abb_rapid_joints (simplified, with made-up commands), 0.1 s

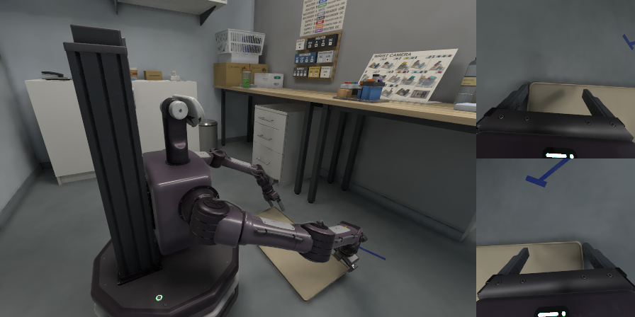R joints 76 30 -104 45 -38 15 -65, 707 -244 78, 39 31 -87, 2 -95 -32, 110. L joints 76 28 -104 45 -38 15 -63, 708 222 76, 38 -31 -87, -3 -94 33, 110. Torso joints 9. Base. Camera -93 -658 868, 46 81 -37, 87 -49 2
T_ROB_R: MoveAbsJ [75.8,30.3,-103.5,44.6,-37.7,15.3,-65.2], v10, fine, tool0;
T_ROB_R: g_MoveTo 110.0;
T_ROB_L: MoveAbsJ [75.9,28.3,-104.0,44.8,-37.6,14.5,-63.3], v10, fine, tool0;
T_ROB_L: g_MoveTo 110.0;
Set_torso [9.1];
Set_base [0.0,0.0,0.0];

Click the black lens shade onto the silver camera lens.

T_ROB_R: MoveAbsJ [73.9,27.8,-103.9,40.3,-36.1,16.9,-65.8], v200, fine, tool0;
T_ROB_R: g_MoveTo 109.9;
T_ROB_L: MoveAbsJ [74.0,25.5,-104.4,40.0,-36.0,16.4,-64.0], v200, fine, tool0;
Set_base [-0.1,0.1,0.0];
